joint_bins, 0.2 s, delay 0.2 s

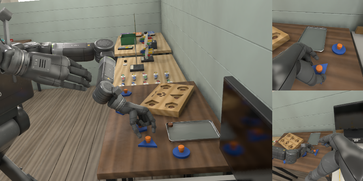R joints 74 44 -32 106 -85 77 -122, 460 -101 1174, -24 74 -63, 96 29 -2, 96, tips 15 -12 123, 21 106 124, 4 106 125, -13 107 122, -28 104 102. L joints 90 34 -106 102 31 -72 146, 594 128 874, 43 -37 -82, -66 -75 0, 29, tips 15 -17 125, 15 -77 126, 7 -44 74, -10 -40 66, -22 -39 59. Torso joints 265. Camera 878 -621 1377, -36 85 -38, 93 35 -8

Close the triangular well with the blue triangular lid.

128 128 128 128 128 128 128 255 128 128 128 128 128 128 128 128 128 128 128 128 128 128 128 120 128 127 123 121 133 130 25 128 119 128 128 135 128 128 128 128 128 128 128 128 128 128 128
